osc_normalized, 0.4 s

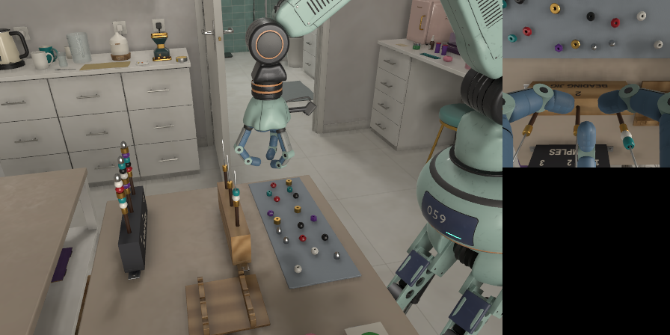R 452 -168 175, 1 0 -100, 73 68 1, 26, tips 0 -21 132, 18 10 132, -18 11 132. Base. Camera 816 456 562, -41 -78 -48, -88 48 -3

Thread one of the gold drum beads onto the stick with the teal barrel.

[-0.156, -0.057, -0.663, 0.000, 0.000, 0.000, 0.63, 0.000, 0.000, 0.000, 0.000, 0.000, 0.000, 0.000, 0.000, 0.000, 0.000, 0.000, 0.000]
